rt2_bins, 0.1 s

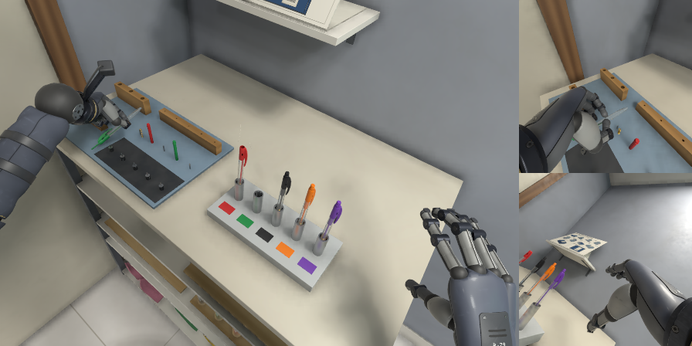R 542 -253 181, 67 61 -42, 31 28 91, 96, tips 15 -12 123, 21 106 124, 4 106 125, -13 107 122, -28 104 102. L 527 431 55, 55 -16 -82, -26 -96 1, 0, tips 18 -35 107, 19 -54 108, 7 -45 64, -10 -42 57, -22 -41 52. Base. Camera 214 -182 553, 58 38 -72, 61 -79 8

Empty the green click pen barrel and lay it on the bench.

0 128 128 128 128 128 128 0 128 128 128 128 128 128 128 128 128 128 128 128 128 128 128 128 128 127 129 129 128 255 128 128 128 128 128 128 128 128 128 128 128 128 128 128 128 128 128 128
